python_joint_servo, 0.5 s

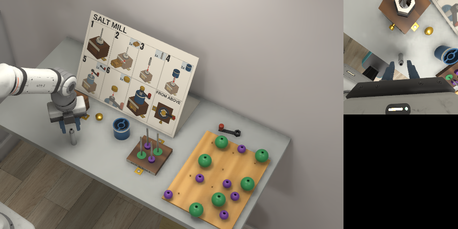R joints 0 10 124 0 46 131, 461 2 86, 0 0 -100, 76 -65 0, 34. Torso joints 385. Base. Camera -265 -847 1563, 51 33 -79, 56 -83 2
arm.servo_j([-0.005, 0.183, 2.162, 0.000, 0.796, 2.279])
arm.gripper.move(0.034)
torso.move(0.385)
base.move(0.000, 0.000, 0.000)

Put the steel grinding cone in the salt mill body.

arm.servo_j([-0.005, 0.246, 2.196, 0.000, 0.698, 2.279])
arm.gripper.move(0.000)
